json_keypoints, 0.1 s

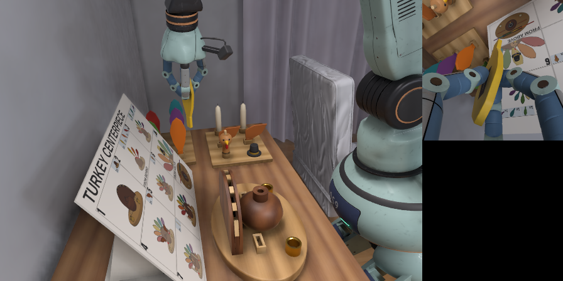R 428 -56 281, 5 -27 -96, 87 49 -9, 3, tips 0 -13 146, 6 5 144, -6 5 144. Base. Camera 427 559 481, -7 -88 -47, -99 11 -6
{"arm": {"points": [422.6, -23.8, 396.8, 418.5, -61.9, 282.5, 438.5, -50.6, 280.4], "thumb": [0.0, -12.9, 145.5], "index": [6.0, 5.2, 143.5], "middle": [-5.9, 5.2, 143.7]}, "base": [0.0, 0.0, 0.000]}

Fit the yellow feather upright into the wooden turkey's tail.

{"arm": {"points": [408.6, 30.2, 393.2, 402.2, -8.6, 279.4, 420.8, -1.6, 277.7], "thumb": [0.0, -1.3, 140.2], "index": [-3.8, -1.8, 136.6], "middle": [3.7, -1.9, 136.8]}}
